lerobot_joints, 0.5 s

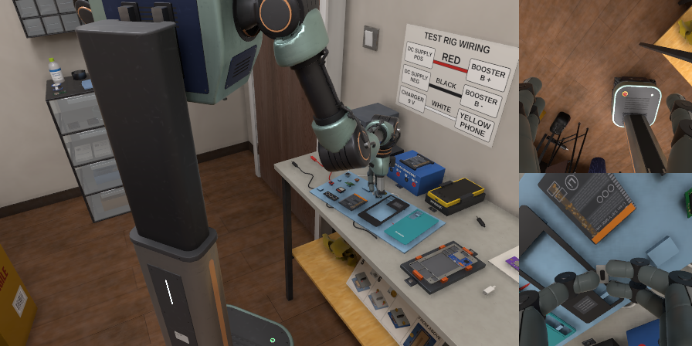R joints 1 22 78 22 -80 -28, 415 -390 41, 0 0 -100, 92 40 0, 6, tips 0 -14 130, 12 8 131, -12 8 131. L joints 26 11 87 11 -114 89, 540 308 251, 0 0 -100, 0 -100 0, 126, tips 0 75 145, 12 -74 147, -12 -74 147. Torso joints 905. Base. Camera -626 -538 775, 74 41 -54, 45 -89 -6
{"right_j1.pos": 1.5, "right_j2.pos": 21.5, "right_j3.pos": 78.0, "right_j4.pos": 21.8, "right_j5.pos": -80.1, "right_j6.pos": -27.9, "right_grip.pos": 4, "right_thumb_x.pos": 0.0, "right_thumb_y.pos": -14.4, "right_thumb_z.pos": 130.0, "right_index_x.pos": 11.5, "right_index_y.pos": 8.4, "right_index_z.pos": 130.7, "right_middle_x.pos": -11.5, "right_middle_y.pos": 8.2, "right_middle_z.pos": 131.3, "left_j1.pos": 26.5, "left_j2.pos": 11.1, "left_j3.pos": 87.4, "left_j4.pos": 10.9, "left_j5.pos": -113.9, "left_j6.pos": 89.5, "left_grip.pos": 100, "left_thumb_x.pos": 0.0, "left_thumb_y.pos": 75.1, "left_thumb_z.pos": 145.4, "left_index_x.pos": 11.5, "left_index_y.pos": -74.1, "left_index_z.pos": 146.5, "left_middle_x.pos": -11.5, "left_middle_y.pos": -74.1, "left_middle_z.pos": 146.5, "t1.pos": 904.6, "forward.pos": 0.0, "left.pos": 0.0, "turn_left.pos": 0.0}

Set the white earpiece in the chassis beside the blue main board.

{"right_j1.pos": -6.4, "right_j2.pos": 35.4, "right_j3.pos": 79.2, "right_j4.pos": 36.5, "right_j5.pos": -74.7, "right_j6.pos": -11.0, "right_grip.pos": 0, "right_thumb_x.pos": 0.0, "right_thumb_y.pos": -10.1, "right_thumb_z.pos": 127.7, "right_index_x.pos": 11.5, "right_index_y.pos": 7.4, "right_index_z.pos": 129.8, "right_middle_x.pos": -11.5, "right_middle_y.pos": 4.3, "right_middle_z.pos": 129.3, "left_j1.pos": 26.5, "left_j2.pos": 11.1, "left_j3.pos": 87.3, "left_j4.pos": 10.8, "left_j5.pos": -113.8, "left_j6.pos": 89.4, "left_grip.pos": 100, "left_thumb_x.pos": 0.0, "left_thumb_y.pos": 75.2, "left_thumb_z.pos": 145.4, "left_index_x.pos": 11.5, "left_index_y.pos": -74.1, "left_index_z.pos": 146.5, "left_middle_x.pos": -11.5, "left_middle_y.pos": -74.1, "left_middle_z.pos": 146.5, "t1.pos": 904.6, "forward.pos": 0.0, "left.pos": 0.0, "turn_left.pos": 0.0}
